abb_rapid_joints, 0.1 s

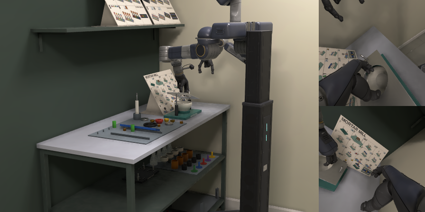R joints 83 60 -63 106 59 -84 7, 457 -396 274, 0 0 -100, 100 1 0, 85, tips 15 -3 124, 24 96 125, 6 98 125, -10 40 66, -21 39 60. L joints -11 82 -99 49 101 -56 -22, 493 -164 150, -8 22 -97, -18 96 23, 59, tips 17 -13 125, 24 -86 126, 6 -87 125, -10 -41 66, -21 -39 60. Torso joints 708. Base. Camera -1110 2172 644, 60 -78 -20, -79 -61 -1
T_ROB_R: MoveAbsJ [83.1,59.6,-63.0,106.4,59.0,-84.2,6.8], vmax, fine, tool0;
T_ROB_R: g_MoveTo 85.3;
T_ROB_R: Set_thumb [15.3,-3.3,124.2];
T_ROB_R: Set_index [23.8,96.2,125.4];
T_ROB_R: Set_middle [5.8,97.9,125.3];
T_ROB_R: Set_ring [-9.8,40.1,66.3];
T_ROB_R: Set_little [-21.3,39.0,59.9];
T_ROB_L: MoveAbsJ [-11.3,82.1,-99.3,49.2,100.6,-55.8,-21.6], vmax, fine, tool0;
T_ROB_L: g_MoveTo 59.0;
T_ROB_L: Set_thumb [16.6,-12.6,125.1];
T_ROB_L: Set_index [23.8,-85.8,125.8];
T_ROB_L: Set_middle [5.9,-87.5,125.5];
T_ROB_L: Set_ring [-9.6,-40.5,66.2];
T_ROB_L: Set_little [-21.2,-38.8,59.8];
Set_torso [708.4];
Set_base [0.0,0.0,0.0];

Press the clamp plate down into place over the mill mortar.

T_ROB_R: MoveAbsJ [82.8,58.8,-62.4,104.5,62.8,-82.7,0.5], vmax, fine, tool0;
T_ROB_R: g_MoveTo 74.7;
T_ROB_R: Set_thumb [15.3,1.8,125.2];
T_ROB_R: Set_index [23.7,94.2,125.5];
T_ROB_R: Set_middle [5.8,96.1,125.3];
T_ROB_R: Set_ring [-9.9,40.2,65.3];
T_ROB_R: Set_little [-21.3,39.0,58.4];
T_ROB_L: MoveAbsJ [-11.2,82.2,-99.3,49.2,100.5,-56.2,-21.7], vmax, fine, tool0;
T_ROB_L: g_MoveTo 59.4;
T_ROB_L: Set_thumb [14.6,-11.1,124.7];
T_ROB_L: Set_index [23.9,-85.3,125.8];
T_ROB_L: Set_middle [6.4,-85.3,125.5];
T_ROB_L: Set_ring [-9.7,-40.8,66.4];
T_ROB_L: Set_little [-20.9,-38.7,60.2];
Set_base [0.1,-0.2,0.0];
